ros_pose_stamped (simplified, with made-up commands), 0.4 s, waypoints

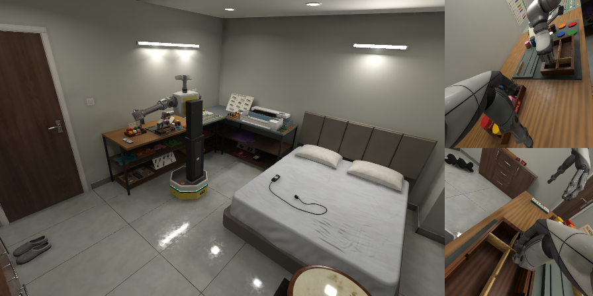R 486 81 50, -3 0 -100, -5 100 0, 0, tips 18 44 133, 25 60 134, 6 59 132, -11 43 72. L 490 361 182, 0 0 -100, -69 72 0, 104, tips 9 10 133, 25 -112 135, 6 -113 135, -11 -113 131. Base. Camera -1954 1803 1179, 55 -72 -43, -78 -63 5
right_pose: {position: {x: 0.4859, y: 0.0810, z: 0.0504}, orientation: {x: 0.027, y: -1.000, z: 0.001, w: 0.013}}
right_gripper: {position: 0.0000}
right_thumb: {thumb_x: 0.0176, thumb_y: 0.0445, thumb_z: 0.1335}
right_index: {index_x: 0.0248, index_y: 0.0596, index_z: 0.1338}
right_middle: {middle_x: 0.0059, middle_y: 0.0587, middle_z: 0.1319}
right_ring: {ring_x: -0.0106, ring_y: 0.0430, ring_z: 0.0716}
left_pose: {position: {x: 0.4902, y: 0.3608, z: 0.1824}, orientation: {x: 0.375, y: -0.927, z: 0.000, w: 0.001}}
left_gripper: {position: 0.1037}
left_thumb: {thumb_x: 0.0088, thumb_y: 0.0099, thumb_z: 0.1331}
left_index: {index_x: 0.0249, index_y: -0.1124, index_z: 0.1349}
left_middle: {middle_x: 0.0065, middle_y: -0.1126, middle_z: 0.1353}
left_ring: {ring_x: -0.0114, ring_y: -0.1133, ring_z: 0.1313}
base: {forward: 0.0000, left: 0.0000, turn_left: 0.000}

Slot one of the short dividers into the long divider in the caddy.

right_pose: {position: {x: 0.4856, y: 0.0811, z: 0.0455}, orientation: {x: 0.027, y: -0.999, z: 0.001, w: 0.020}}
right_thumb: {thumb_x: 0.0205, thumb_y: 0.0612, thumb_z: 0.1266}
right_index: {index_x: 0.0235, index_y: 0.0518, index_z: 0.1308}
right_middle: {middle_x: 0.0058, middle_y: 0.0524, middle_z: 0.1290}
right_ring: {ring_x: -0.0106, ring_y: 0.0435, ring_z: 0.0714}
left_pose: {position: {x: 0.4900, y: 0.3606, z: 0.1826}, orientation: {x: 0.375, y: -0.927, z: 0.000, w: 0.001}}
left_middle: {middle_x: 0.0065, middle_y: -0.1125, middle_z: 0.1353}
